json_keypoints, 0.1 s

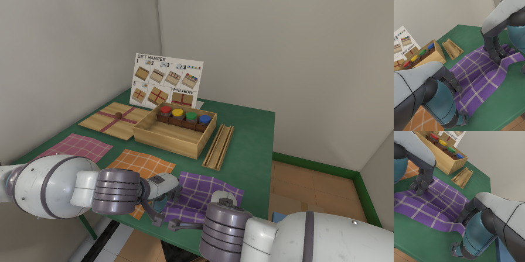R 599 -175 822, 3 0 -100, 100 0 3, 51, tips 21 22 153, 29 94 154, 6 93 155. L 610 -12 821, 3 -1 -100, -98 17 -3, 51, tips 21 -23 153, 30 -94 155, 6 -94 155. Base. Camera 312 -190 1376, 77 22 -60, 29 -96 1
{"right": {"points": [596.2, -175.3, 942.3, 564.1, -175.5, 821.4, 634.8, -175.1, 823.3], "thumb": [21.3, 22.4, 152.9], "index": [29.5, 93.5, 154.2], "middle": [5.8, 93.4, 154.5]}, "left": {"points": [607.2, -10.9, 941.3, 575.6, -5.7, 820.4, 645.3, -18.0, 822.3], "thumb": [21.4, -22.6, 153.1], "index": [29.8, -93.5, 154.6], "middle": [5.7, -94.0, 154.7]}, "base": [0.0, 0.0, 0.000]}

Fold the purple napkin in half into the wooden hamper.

{"right": {"points": [596.2, -175.3, 943.3, 561.5, -175.5, 822.3, 637.4, -175.1, 824.4], "thumb": [21.3, 18.4, 153.0], "index": [29.5, 97.5, 154.2], "middle": [5.8, 97.4, 154.5]}, "left": {"points": [607.2, -10.9, 942.3, 572.7, -5.2, 821.3, 648.2, -18.5, 823.5], "thumb": [21.4, -17.2, 153.1], "index": [29.8, -96.4, 154.5], "middle": [5.7, -96.6, 154.7]}, "base": [0.1, 0.1, 0.000]}
